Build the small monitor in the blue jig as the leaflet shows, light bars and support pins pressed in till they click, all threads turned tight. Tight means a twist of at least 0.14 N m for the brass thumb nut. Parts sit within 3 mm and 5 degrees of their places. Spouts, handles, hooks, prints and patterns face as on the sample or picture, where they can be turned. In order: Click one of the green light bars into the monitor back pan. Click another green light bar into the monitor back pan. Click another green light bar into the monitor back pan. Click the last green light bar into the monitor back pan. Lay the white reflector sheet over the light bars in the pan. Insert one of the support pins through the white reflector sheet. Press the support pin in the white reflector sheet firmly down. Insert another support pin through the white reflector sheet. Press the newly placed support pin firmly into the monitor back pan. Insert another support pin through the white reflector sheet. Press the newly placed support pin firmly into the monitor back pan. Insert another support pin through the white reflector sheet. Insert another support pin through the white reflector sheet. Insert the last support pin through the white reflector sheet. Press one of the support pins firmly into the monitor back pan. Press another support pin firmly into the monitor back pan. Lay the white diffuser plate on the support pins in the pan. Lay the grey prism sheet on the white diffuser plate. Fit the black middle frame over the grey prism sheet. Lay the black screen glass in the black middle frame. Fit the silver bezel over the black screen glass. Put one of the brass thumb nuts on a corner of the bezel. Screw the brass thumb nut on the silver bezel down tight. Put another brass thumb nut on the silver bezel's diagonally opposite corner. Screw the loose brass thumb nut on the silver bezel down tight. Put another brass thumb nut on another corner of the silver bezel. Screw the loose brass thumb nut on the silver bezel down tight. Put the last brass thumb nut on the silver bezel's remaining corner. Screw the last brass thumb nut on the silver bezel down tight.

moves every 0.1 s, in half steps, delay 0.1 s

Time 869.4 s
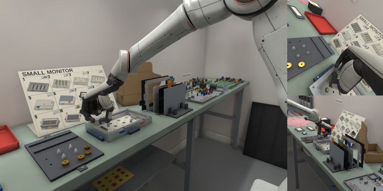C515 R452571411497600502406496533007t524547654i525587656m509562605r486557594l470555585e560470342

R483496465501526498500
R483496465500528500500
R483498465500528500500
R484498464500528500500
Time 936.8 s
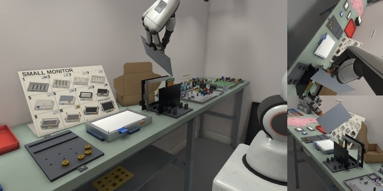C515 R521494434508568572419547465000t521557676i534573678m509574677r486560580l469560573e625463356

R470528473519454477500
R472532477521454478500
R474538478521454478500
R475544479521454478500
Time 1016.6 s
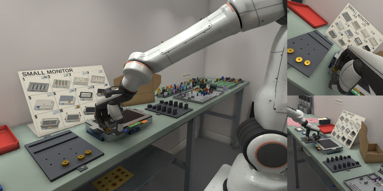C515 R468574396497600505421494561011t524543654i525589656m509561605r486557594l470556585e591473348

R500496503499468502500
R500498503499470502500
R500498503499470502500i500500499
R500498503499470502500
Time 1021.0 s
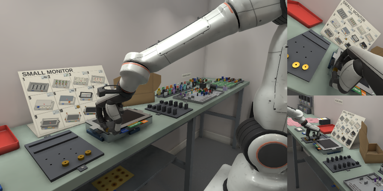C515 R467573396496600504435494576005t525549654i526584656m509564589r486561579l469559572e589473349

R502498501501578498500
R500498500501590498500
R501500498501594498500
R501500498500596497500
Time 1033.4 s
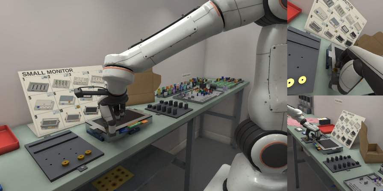C515 R467574396499600505455495589012t524543654i525590656m508562605r486557594l469556584e580473351

R502498501499440504500
R502498501499450504500
R503496502500458503500i499501501
R500496503499462502500
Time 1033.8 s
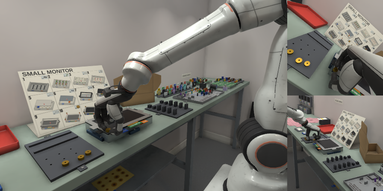C515 R467574396496600504421494561012t524543654i525590656m508562605r486557594l469556584e590473349

R500498503499466502500
R500498503499470502500
R500498503499470502500
R500498503499470502500
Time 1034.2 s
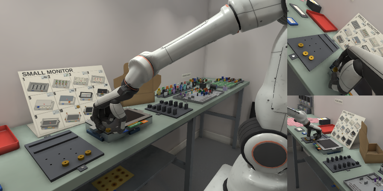C515 R467574396496600504408495539012t524543654i524591657m508562605r486557594l469556584e591473347

R500498503499470502500
R500498500499468502500
R500500500497466500500
R500500500497462500500
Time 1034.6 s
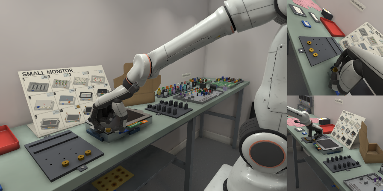C515 R467573396495600503401494516012t524543654i524591657m508562605r486557594l469556584e588473348

R499498502499456502500
R499498502499448502500
R502500501498442499500
R502500501498434499500
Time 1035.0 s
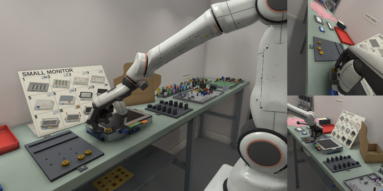C515 R467573396494600501402494480012t524543654i524591657m508562605r486557594l469556584e582473352

R500500500498422499500
R500502500498416499500t500503501i500497500
R500502500497420498500t500505501i501495500
R502500501497432498500t500505500i501494499
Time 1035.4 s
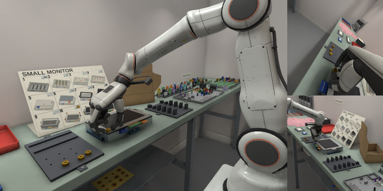C515 R466573396494600498429495429010t524544655i525590657m508562605r486557594l469556584e568475363

R502502501498460496500i501494500
R503502500t500498500i500494500
R503500500500498497500t500499499i500498499
Rt500502498i500497497m500500497r500500497l501500498
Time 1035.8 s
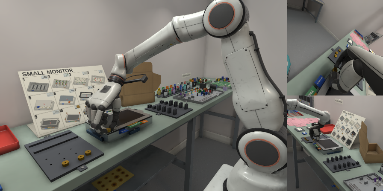C515 R466574396496600496449495414006t524546655i525585658m508562605r486557594l469556584e559478370

R504500501t501505497i501495496m501500495r500500496l501501496
R504498501500506500500r500500496
R504498501500530500500t501505499i501494498m500500495r500500496l501501496
R504498501500556500500m500500495r500500496l501501497
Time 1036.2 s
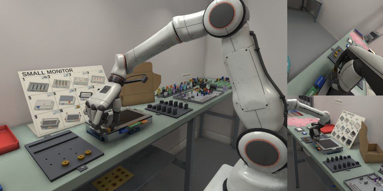C515 R466574396497600497445495417005t525547653i525584656m509562601r486557590l470557581e559478369

R506496502500576500500r500500496l501501497
R506496502502586501500m500500496r500501496l500501497
R507498500503582502500m500500496r500501496l500500497
R506498499502572504500m500500496r500501496l500501497
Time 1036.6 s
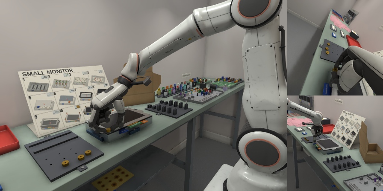C515 R467574396496600498409496460004t524548654i525584656m509562595r486558585l470558576e572474360

R504498501502562504500m500501496r499501496l500501497
R504498501503554502500
R506498499503548500500m500502498r499502498l500501498
R504498498502540501500
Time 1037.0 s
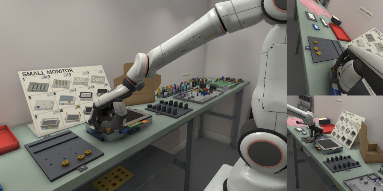C515 R467574397495600500400495504004t524548654i525584656m509563590r486559581l469559573e584473350

R503498500503536502500
R503498500503534500500t501505498i501494498m500500499r500502499
R501498498503530500500
R503498500502530501500
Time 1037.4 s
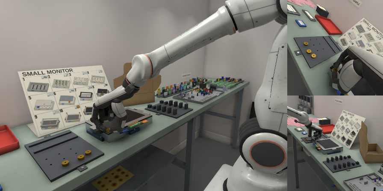C515 R467574396495600502405495531004t524548654i526583656m509564589r486561580l469560572e589473348

R503498500502530501500
R501498498500530500500
R501498498501532498500
R501498498501536498500
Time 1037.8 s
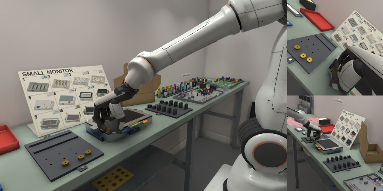C515 R467574396495600503415494552004t524548654i526583657m509564589r486561579l469560572e591473348

R501498498503542500500
R503498500503548500500
R503498500501554498500
R501498498501566498500
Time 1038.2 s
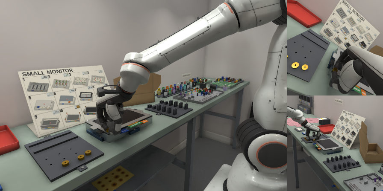C515 R468573396496600504437494577004t524548654i526583657m509564589r486561579l469560572e589473349

R500498497501580498500
R500498497501590498500
R500498497501592498500
R500500497500594497500
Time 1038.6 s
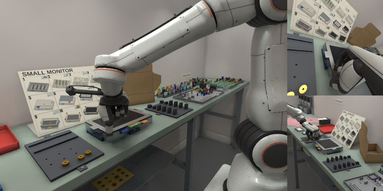C515 R468573396498600505493495600004t524548654i526583657m509564589r486561579l469560572e575473351

R500500497500600497500
R498498499500604497500
R498498499498604496500
R498500499498604496500
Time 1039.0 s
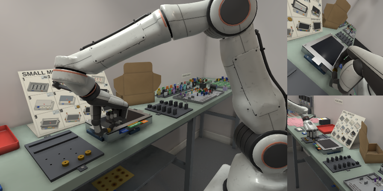C515 R468573395502600505564495577004t524548654i526583657m509564589r486561579l469560572e551479353

R498500499497604498500
R500500500497604500500
R500500500497606500500
R500500500497600500500t501504499i500497498
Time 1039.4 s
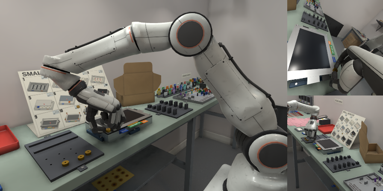C515 R467574395504600502600496508004t524548654i526583657m509564589r486561579l469560572e532490361

R499500502496584499500t500501500i500499500
R500498500496564499500t500499500i500501500
R502498501497534500500t500498500i500501500
Rt500497500i500502500
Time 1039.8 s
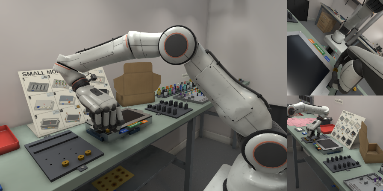C515 R467574395505600498588495453006t524547654i525584657m509564589r486561579l469560572e527496370

Rt501497500i500502500
R503498500499500502500t500496500i499506499m500499504r500499502l500499502
Rt500498500i499505499m500498509r500500505l501496504
Rt500499500m500497511r500498506l500498506
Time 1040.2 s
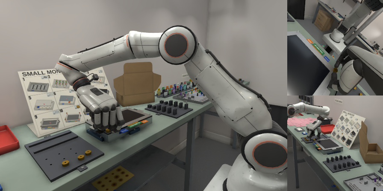C515 R467574395504600498588495452011t524543654i525589657m509563591r486561581l469559573e528496371

R503498500500492500500m500499510r500497510l502496505
R503498500500466500500i500499500m500501507l501499507
R504498498500440500500i500499500m499501505r500500504l501499506
R504498498500418500500r500500503
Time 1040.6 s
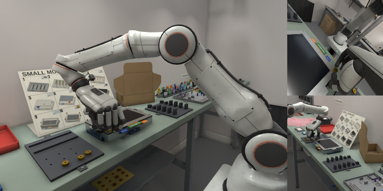C515 R467574395504600498595495468012t524543654i525591656m509562603r486558591l470555581e528495370

R506498499502404501500l500500502
R506498499502400501500
R504496501503400500500r500499501
R502496504503398500500l501500501
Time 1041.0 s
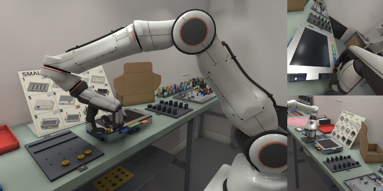C515 R468574394504600501593496538013t524543654i524592657m508561605r486558593l469555584e534489360

R498496509503398500500
R495496514502396501500i501496499
R489496519500394503500i501495498
R481496523500394503500
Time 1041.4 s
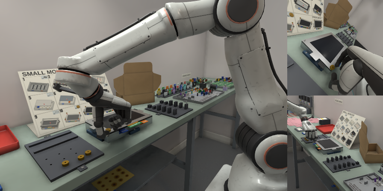C515 R469573394501600506541494591012t524543654i525591657m508561605r486557594l470555585e553478352

R498502506498402499500i500499500
R503496500500406503500
R504496501500408503500i499501501
R502498501500418503500
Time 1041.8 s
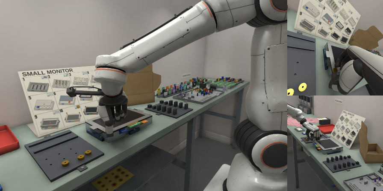C515 R467574396499600505469495595011t524543654i525589656m508561605r486557594l470555585e575473351

R502498501498430503500
R502498501498438503500
R502498501499448504500
R502498501500458503500
